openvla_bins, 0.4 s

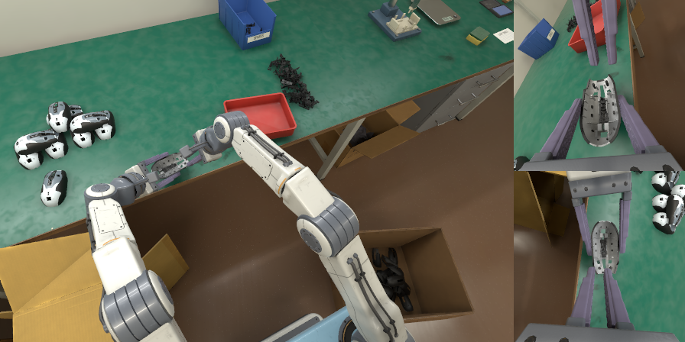R -195 -34 830, -57 26 78, -39 -92 3, 14. L -261 -17 862, 38 -35 86, 47 87 15, 57. Camera 833, 10 -47 -88

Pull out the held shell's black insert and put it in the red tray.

125 128 131 129 128 127 45 148 124 123 136 125 145 152
